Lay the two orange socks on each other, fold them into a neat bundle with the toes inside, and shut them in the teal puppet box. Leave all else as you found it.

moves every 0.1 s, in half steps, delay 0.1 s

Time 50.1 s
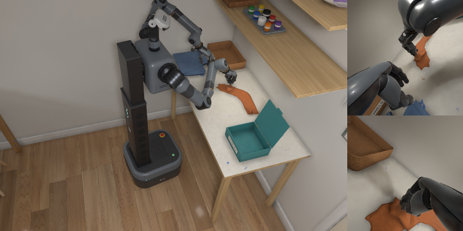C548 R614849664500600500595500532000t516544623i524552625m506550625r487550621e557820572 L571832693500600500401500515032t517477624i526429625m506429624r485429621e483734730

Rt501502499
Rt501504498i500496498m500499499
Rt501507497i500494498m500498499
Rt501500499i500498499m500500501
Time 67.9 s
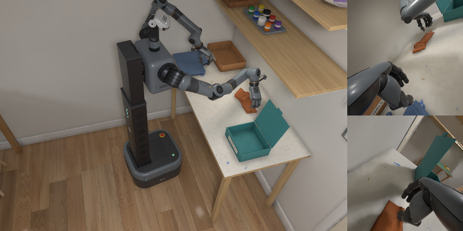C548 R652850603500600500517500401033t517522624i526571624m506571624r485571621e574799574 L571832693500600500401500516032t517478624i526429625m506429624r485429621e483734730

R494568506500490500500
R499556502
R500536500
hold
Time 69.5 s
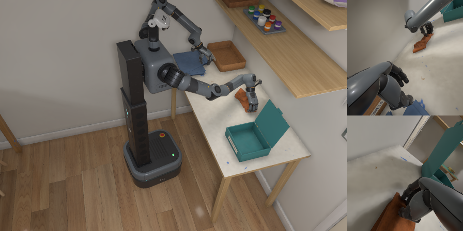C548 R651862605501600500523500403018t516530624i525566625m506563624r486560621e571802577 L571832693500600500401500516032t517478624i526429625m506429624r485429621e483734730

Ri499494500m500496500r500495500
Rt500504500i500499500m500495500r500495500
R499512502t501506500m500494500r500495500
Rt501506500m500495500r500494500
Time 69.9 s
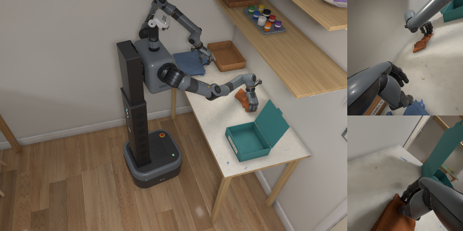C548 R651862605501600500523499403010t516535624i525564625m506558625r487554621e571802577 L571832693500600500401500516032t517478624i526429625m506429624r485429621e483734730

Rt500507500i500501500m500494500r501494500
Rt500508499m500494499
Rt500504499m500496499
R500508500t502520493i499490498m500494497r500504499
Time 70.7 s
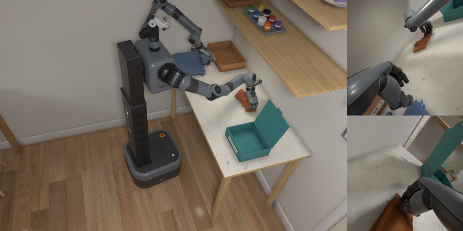C548 R651861605500600500523500403000t516541624i525558623m506557626r487552620e572802577 L571833694500600500401500516032t517478624i526429625m506429624r485429621e483734730

R492452521500494500500m500483491
R488450535500490500500
R486450548500488500500
R481454562500486500500
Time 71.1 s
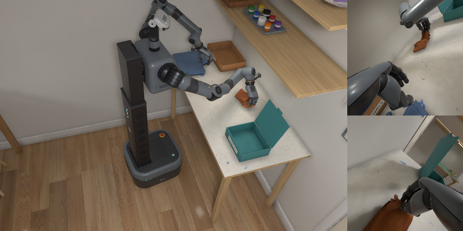C548 R649851611500600500528500404000t516542624i524557623m506557626r487552620e572801575 L571832693500600500401500516032t517478624i526429625m506429624r485429621e483734730

R476462572500482500500e503490524
R471472582501480502500e501488531
R471482584501480502500e497490539
R471498584500480500500e493494544
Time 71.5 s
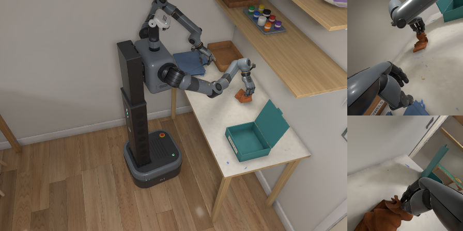C548 R643843627500600500540500409000t516544623i524557623m506557626r487552620e573799580 L571832693500600500401500516032t517478624i526429625m506429624r485429621e483734730

R475512577500482500500e490496543
R478524565500484500500
R480532552500486500500
R486536538500490500500
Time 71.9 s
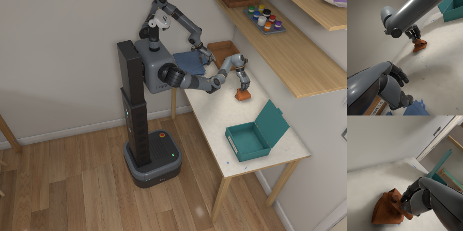C548 R637846643500600500552500415000t516544623i524557623m506557626r487552620e570798589 L571832694500600500401500516032t517478624i526429625m506429624r485429621e483734730

R491538526502494499500
R495538516
R496534507500498500500
R499520502
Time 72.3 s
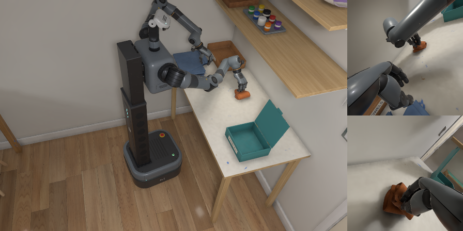C548 R635854648500600500556500417000t516544623i524557623m506557626r487552620e567799595 L571832693500600500401500516032t517478624i526429625m506429624r485429621e483734730

hold
hold
hold
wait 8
R505504503500490500500
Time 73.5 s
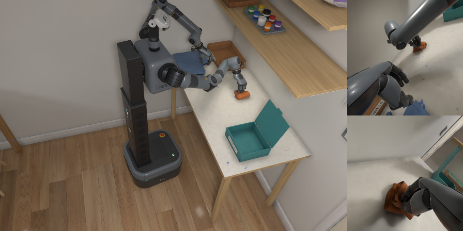C548 R635856648500600500556500417000t516544623i524557623m506557626r487552620e566800596 L571832693500600500401500516032t517478624i526429625m506429624r485429621e483734730

R510506505500480500500
R512506505502478499500
R511504503502480499500t507538477
R507502502500486500500t505525486i499490496m500490494r500505501
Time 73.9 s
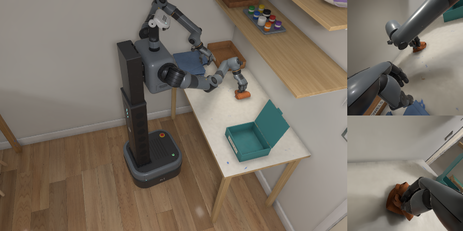C548 R637857649500600500565500424000t516544623i524557623m506557626r487552620e567800594 L571832693500600500401500516032t517478624i526429625m506429624r485429621e483734730

R502498501t502500497i500504500m500504497r499513501
Rt501481501i501513502m500513499r499517500
R500498500t501477501i501514502m500514499r499512500
Rt500478502i501511502m500513501r499508500
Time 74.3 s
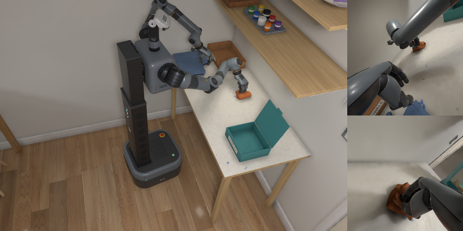C548 R637857649500600500570500428004t517541622i525561623m506561624r486563621e567801592 L571832693500600500401500516032t517478624i526429625m506429624r485429621e483734730

Rt500491500i500504500m500509500
Rt500498500
Rr500501500
Rm500501500
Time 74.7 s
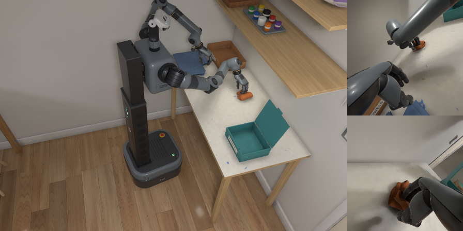C548 R637856649500600500570500428035t517522623i526571624m506574624r485571621e567801592 L571832693500600500401500516032t517478624i526429625m506429624r485429621e483734730

hold
Rm500499500
Rm500499501
Rm500498501
R500498500t500496500i500504500m500503501r500504500
R500490500t500491500i501509500m500510500r499510500
R502480499500498500500t500486500i501514500m500517499r499514500
R502472499502476499500t500483500i502517500m500523498r499516500
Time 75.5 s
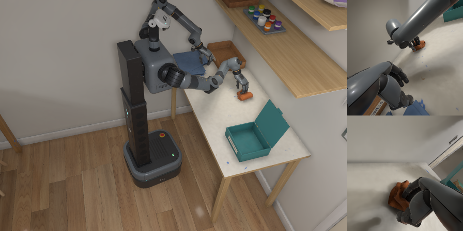C548 R637856649500600500570500428041t517518623i526575624m506577625r485575621e568801592 L571832694500600500401500516032t517478624i526429625m506429624r485429621e483734730

R501468498502452499500t500482500i502518500m500519499r498517500e520508429
R502464493500434500500t500482499i502517500m500515500r498517500e523502411
R502462493500424500500t500484498i501514499m500510501r499514500e520496408
R500460494502420501500i501508499e516492407
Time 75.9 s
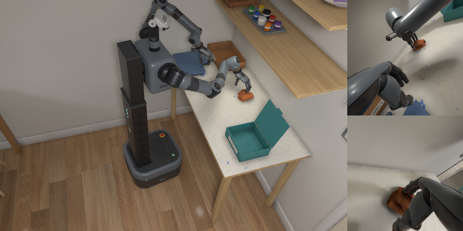C548 R638849649501600500588499453086t517497623i528598625m506601624r483597622e571801579 L571832694500600500401500516032t517478624i526429625m506429624r485429621e483734730

R500460492502422501500r499506499e512486410
R502462487502422499500e510478415
R502468480502424499500r500502500e504474419
R503476476502430499500
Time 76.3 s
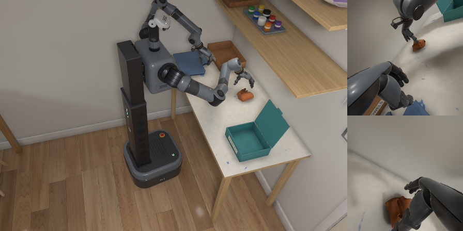C548 R638841647500600500599500511096t517487622i529606624m506607625r482607621e575798560 L571832694500600500401500516032t517478624i526429625m506429624r485429621e483734730

R504486472502434501500
R504496474502442501500
R504502478502452499500
R502502487500470500500
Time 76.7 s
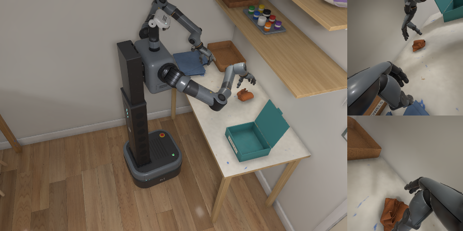C548 R638838641500600500582500557096t517487622i529606624m506607625r482607621e574793546 L571832693500600500401500516032t517478624i526429625m506429624r485429621e483734730

hold
hold
hold
hold
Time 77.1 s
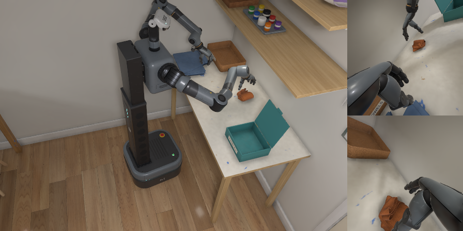C548 R639838639500600500574500567096t517487622i529606624m506607625r482607621e574792544 L571832693500600500401500516032t517478624i526429625m506429624r485429621e483734730

hold
hold
R500500500
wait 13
R517532493500506500500
R533564486500512500500
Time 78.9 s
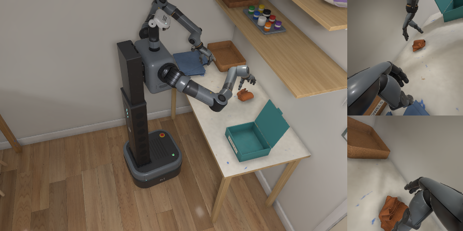C548 R639839639500600500575500567096t517487622i529606624m506607625r482607621e574792544 L571832693500600500401500516032t517478624i526429625m506429624r485429621e483734730

R531588486500516500500
R522592491500516500500
R511582495500510500500e491528519
R503564497t500509502i500498501m500497500r500497500e494520514
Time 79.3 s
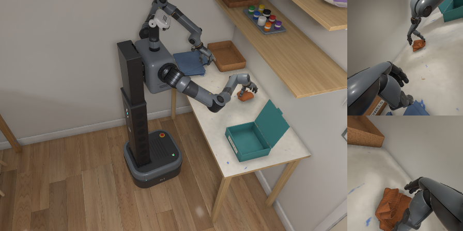C548 R645857637499600500581501558096t517487622i529606624m506607625r482607621e572798549 L571832693500600500401500516032t517478624i526429625m506429624r485429621e483734730

R500532500t500515502i499492501m500492500r501492500e494512508
R497510503t500517501i499489501m500488500r501489500e497504503
R500500500t500513500i499488500m500488500r501489500
R501498498t500512500i499489500m500488500r501489500
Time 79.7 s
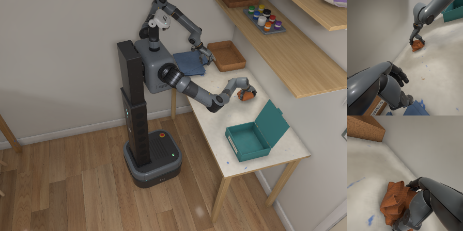C548 R645864638500600500581500558078t517502624i528596625m506597625r483597621e571801551 L571832693500600500401500516032t517478624i526429625m506429624r485429621e483734730

Rt500513500i499489500m500488500r501489500
Rt500514500i499488500m500488500r501489500
Rt500506500i499489500m500488500r501489500
Rt500503500i499489500m500488500r501488500
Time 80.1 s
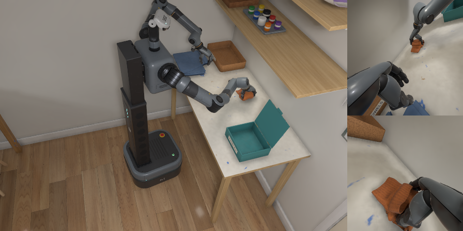C548 R646863637500600500581500558049t517516624i527581625m506583625r484584621e572801551 L571832693500600500401500516032t517478624i526429625m506429624r485429621e483734730

Rt500502500i500495500m500495500r500495500
Ri500496500m500495500r500495500
Rt500503500
Rt500500499i500499500m500499500r500496500
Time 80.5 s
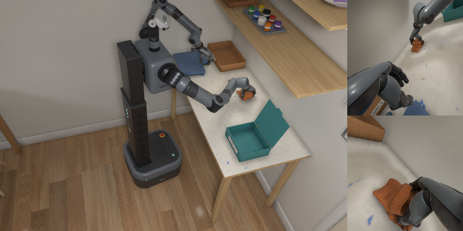C548 R646863637500600500581500558041t517517624i526574625m506575625r485575621e572801551 L571832693500600500401500516032t517478624i526429625m506429624r485429621e483734730

Rt500506499i500495499m500498499r501493500
Rt501512498i499492499m500496499
Rt501516497i499490498m500495498
Rt501514498m500495499r500497499
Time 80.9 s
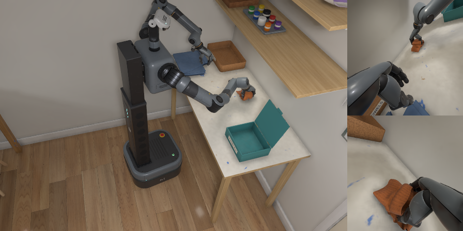C548 R646863637500600500581500558029t517524623i525568624m506572624r486568622e572801551 L571832693500600500401500516032t517478624i526429625m506429624r485429621e483734730

Rt500506499r500496499
Rt500500501i500499501r500496500
Rt499498501m500498501r500496500
R500498500t499497501r500497500
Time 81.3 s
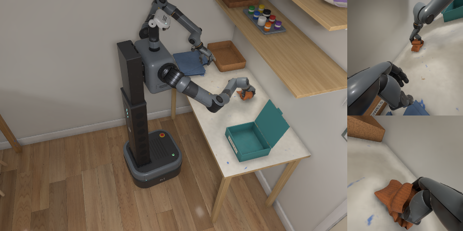C548 R646863637500600500581500558020t518530622i525565624m506568623r486565621e572801551 L571832693500600500401500516032t517478624i526429625m506429624r485429621e483734730

R500488500m500498501r500497500
R500472500m500498500r500497500
R500454500r500497500
R498440501
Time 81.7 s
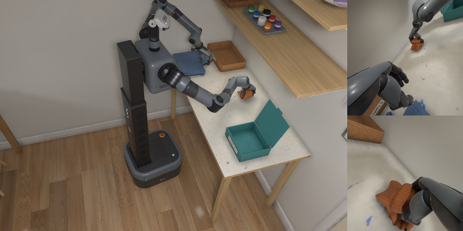C548 R646859637500600500582500558023t517527623i525565624m506567625r486562621e572800550 L571832693500600500401500516032t517478624i526429625m506429624r485429621e483734730

R498430501
R500426500t500500501
R501428502
R501434502m500499500
